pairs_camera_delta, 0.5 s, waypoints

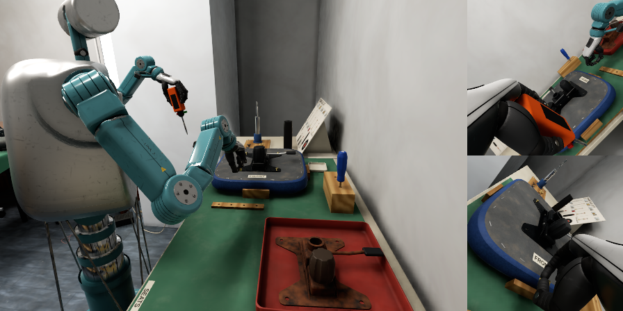R 23 57 967, 23 92 32, 44 -39 81, 0, tips 17 38 106, 19 52 108, 7 44 65. L -253 -241 1212, 25 93 26, -93 16 33, 36, tips 16 -22 124, 21 -72 126, 4 -73 125. Base. Camera 492, -5 -95 -32

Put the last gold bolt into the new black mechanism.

R: position x=+4 y=-27 z=+114 rotation rx=-7.4 ry=-16.7 rz=-9.6 thumb thumb_x=+0 thumb_y=+3 thumb_z=-1 index index_x=+1 index_y=-4 index_z=-3 middle middle_x=+0 middle_y=+0 middle_z=+0 | L: position x=+0 y=-1 z=+0 rotation rx=-0.1 ry=+0.1 rz=+0.1 grip=-15 thumb thumb_x=+3 thumb_y=-30 thumb_z=-10 index index_x=-1 index_y=+22 index_z=-6 middle middle_x=+0 middle_y=+8 middle_z=-2 | base forward=+1 left=+0 turn_left=+0.0
